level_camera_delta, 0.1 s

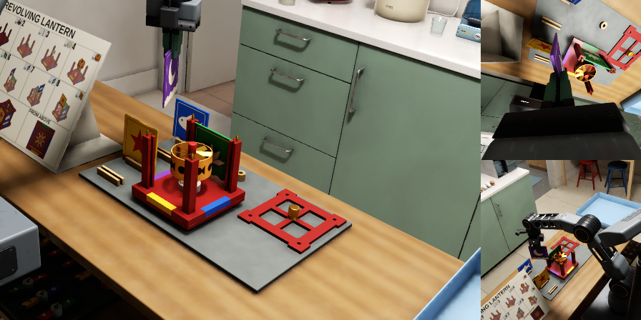R -98 374 1122, 0 100 1, 99 0 -15, 3. Base. Camera 661, 5 47 88, 100 -10 0

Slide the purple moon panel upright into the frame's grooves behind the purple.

R505490476500519500497 B500500500
